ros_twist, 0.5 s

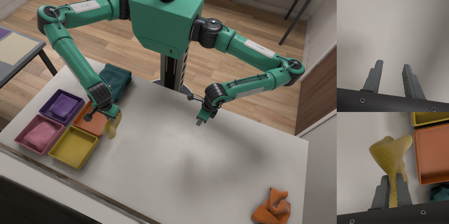R 619 -33 193, 0 0 -100, -1 -100 0, 12. L 445 361 194, 9 -10 -99, -99 8 -9, 34. Base. Camera 936 370 1049, -47 -17 -86, -40 91 4

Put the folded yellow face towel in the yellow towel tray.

right_twist: {linear: {x: 0.000, y: 0.005, z: 0.000}, angular: {x: 0.00, y: 0.00, z: 0.00}}
right_gripper: {position: 0.009}
left_twist: {linear: {x: 0.000, y: 0.005, z: -0.002}, angular: {x: 0.00, y: 0.00, z: 0.00}}
left_gripper: {position: 0.034}
cmd_vel: {linear: {x: 0.003, y: -0.020}, angular: {z: 0.000}}
